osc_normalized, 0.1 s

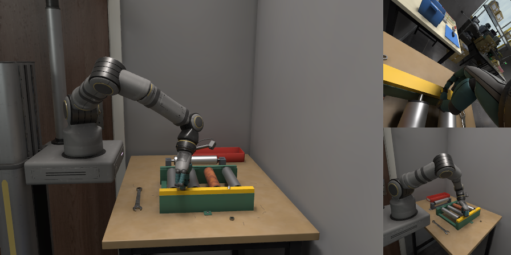R 404 -191 77, 0 0 -100, -41 -91 0, 5, tips 14 24 90, 16 47 92, 5 36 62. Base. Camera 343 -1092 465, 9 97 -21, 100 -9 1

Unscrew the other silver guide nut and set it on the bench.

[0.000, 0.001, 0.002, 0.000, 0.000, 0.158, 1.00, 0.005, 0.020, -0.010, 0.006, -0.020, -0.015, 0.000, 0.000, 0.000, 0.000, 0.000, 0.000]
